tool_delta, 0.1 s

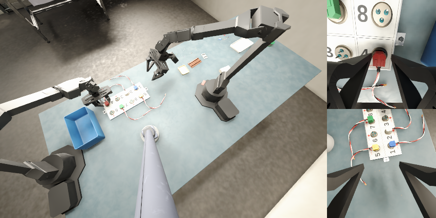R -69 495 398, -45 86 -24, -44 1 90, 66. L -356 612 276, -2 100 -3, -82 -3 -57, 36. Camera 642, 0 93 36, 100 0 0

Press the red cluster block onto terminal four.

R500500500 L501502473501499500499
